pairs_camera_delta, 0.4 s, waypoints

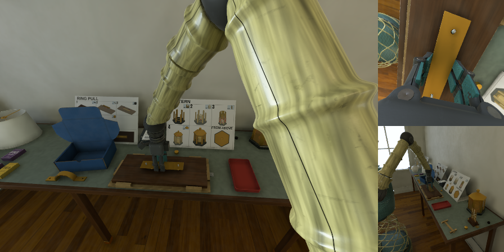R -138 183 705, 0 85 53, 6 -53 85, 48. Camera 1349, 0 -85 -52

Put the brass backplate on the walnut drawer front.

position x=-1 y=-1 z=+1 rotation rx=-0.1 ry=+0.1 rz=+0.0 grip=-12
